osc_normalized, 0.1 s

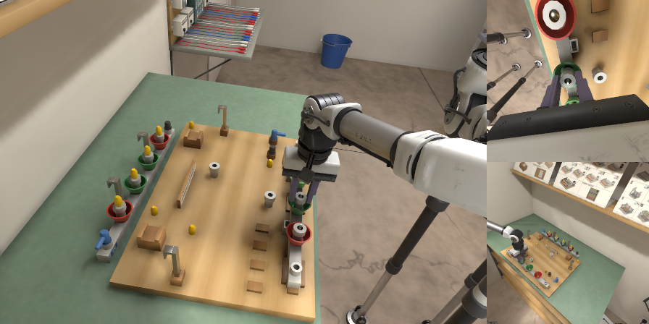R 539 52 98, 0 0 -100, 100 5 0, 27. Base. Camera 638 628 652, 5 -77 -64, -99 -14 9

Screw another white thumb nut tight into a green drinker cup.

[0.000, 0.000, 0.000, 0.000, 0.001, -0.159, 0.67, 0.000, 0.000, 0.000]
